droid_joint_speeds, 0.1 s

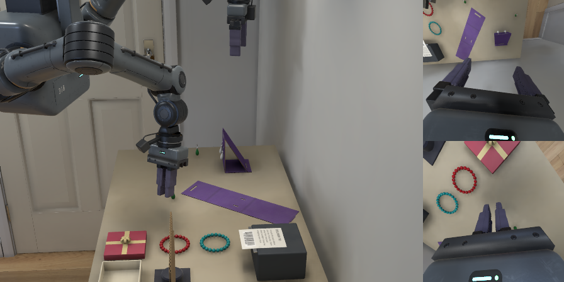R joints 116 27 -128 114 -72 12 100, 423 -215 93, -4 -22 -97, -94 34 -3, 14. L joints 142 -5 -142 62 -73 70 142, 561 83 404, 0 0 -100, 0 100 0, 94. Torso joints 558. Base. Camera 793 -1386 798, -19 89 -42, 98 20 -1

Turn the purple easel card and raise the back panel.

[-0.01, -0.02, -0.01, -0.08, 0.04, 0.00, -0.18, 0.85, 0.00, 0.14, 0.14, 0.15, 0.05, -0.15, -0.06, 0.00, 0.000, 0.000, 0.000, 0.00]
